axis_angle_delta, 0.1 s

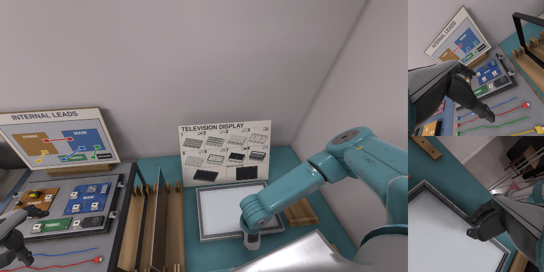R 232 -243 59, 52 -13 -84, -82 21 -54, 18, tips 15 30 125, 24 63 126, 6 63 125. L 375 347 246, 0 0 -100, -100 0 0, 96, tips 15 12 123, 21 -106 124, 4 -106 125. Base. Head -20 45. Camera 96 -28 751, 67 -25 -70, -35 -94 0

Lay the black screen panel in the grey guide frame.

right position: 0.0 0.0 1.1; rotation: 0.34 0.94 0.00 0.5; gripper: 1.9; thumb: 0.0 -0.1 0.0; index: -0.1 0.1 0.0; middle: 0.0 0.1 0.0
left position: 0.0 0.0 0.0
base: 0.0 0.0 0.0
